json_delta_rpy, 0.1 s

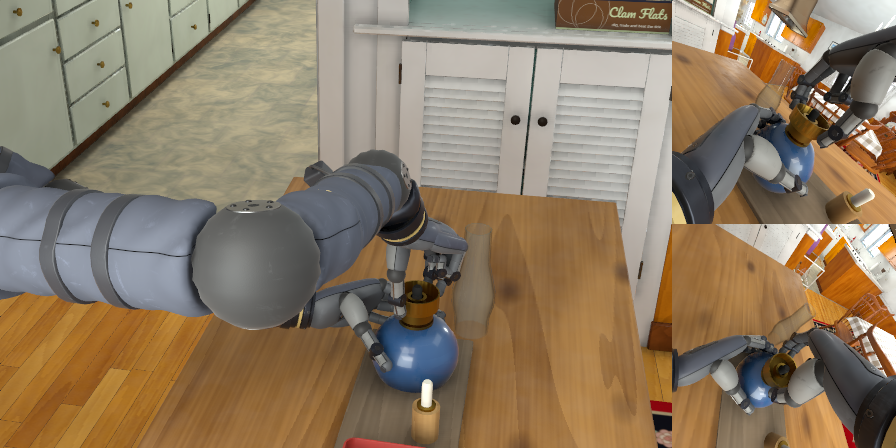R 567 -333 122, 0 0 -100, 99 17 0, 56, tips 14 11 124, 24 82 125, 6 82 125, -10 42 56, -22 41 51. L 568 -329 58, 23 -91 -34, -97 -20 -13, 96, tips 16 15 122, 21 -95 125, 4 -102 125, -12 -101 121, -28 -94 108. Base. Camera -109 -1003 719, 56 69 -46, 77 -63 0

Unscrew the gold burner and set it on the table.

{"right": {"position": {"x": 0.0, "y": -0.3, "z": 0.0}, "rotation": {"roll": 0.0, "pitch": 0.0, "yaw": -8.9}, "grip": 0.68, "thumb": {"thumb_x": 0.1, "thumb_y": 1.4, "thumb_z": 0.1}, "ring": {"ring_x": 0.0, "ring_y": 0.7, "ring_z": 1.7}, "little": {"little_x": 0.0, "little_y": -0.1, "little_z": 1.2}}, "left": {"grip": 0.87}}
